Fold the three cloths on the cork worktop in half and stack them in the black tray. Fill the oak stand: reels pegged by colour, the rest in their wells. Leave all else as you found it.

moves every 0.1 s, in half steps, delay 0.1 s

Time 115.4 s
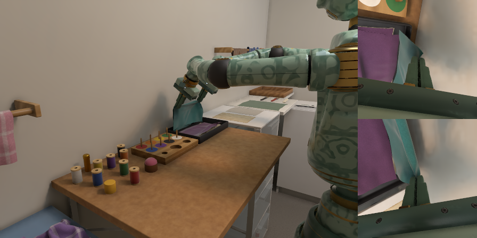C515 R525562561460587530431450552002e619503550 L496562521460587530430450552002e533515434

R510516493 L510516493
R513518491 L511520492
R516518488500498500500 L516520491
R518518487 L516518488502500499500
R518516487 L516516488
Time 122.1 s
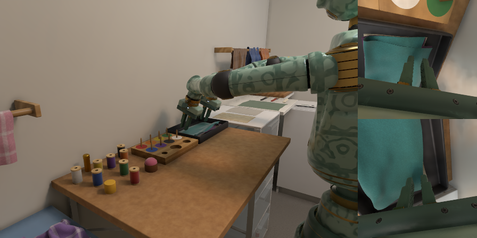C515 R531587554474595519424468556015e616515546 L504587518474595520424468556015e537524438

R498508501 L498508501
hold
hold
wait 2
R500500500 L500500500
hold
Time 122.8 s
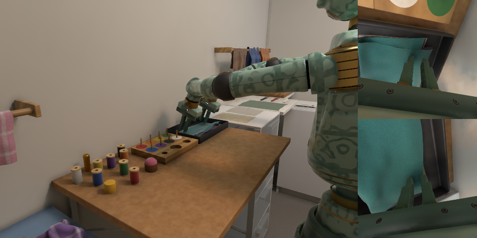C515 R530589555474595519424467556015e615517545 L503589518474594520424467556015e538526439

R502502499 L503502500
R502502499
R502502499 L502502499
R500502500
R500502500 L499502498
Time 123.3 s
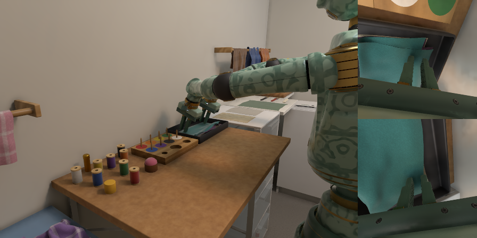C515 R530590555474595519424467556015e615518545 L503590518474594520424467556015e538526439

R500502497 L500502497
R500502497 L504502495
R500502497
R499502496 L503502493
R499502496 L504502492
